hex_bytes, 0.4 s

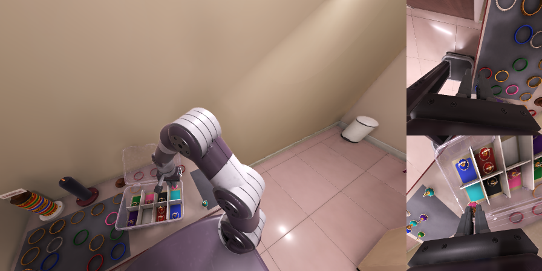R -149 636 311, 1 100 0, -100 1 3, 11. L -463 626 -43, 1 100 0, -44 1 90, 16. Base. Camera 1615, 0 70 72, 100 0 0

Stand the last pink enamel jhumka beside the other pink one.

879B527F78077F5FFFFEB804802802800800800D4A800800800
